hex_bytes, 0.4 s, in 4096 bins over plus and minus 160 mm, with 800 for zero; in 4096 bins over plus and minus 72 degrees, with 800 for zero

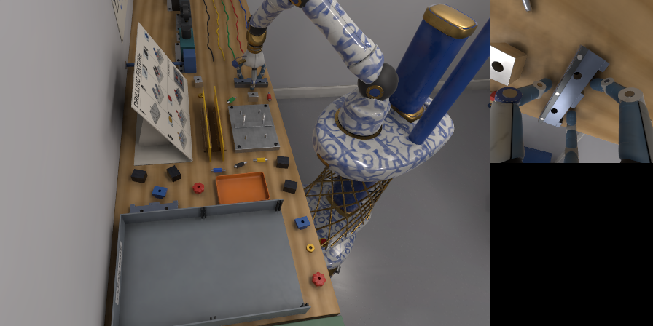R 93 899 1122, 0 100 0, -10 0 99, 67, tips 0 -42 146, 36 21 147, -36 21 147. Base. Camera 910, 6 79 61, 100 -7 0

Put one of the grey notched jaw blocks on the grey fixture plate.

7FE801806800800800AD98008A180177A7AD7FF8867AD7FF800800800
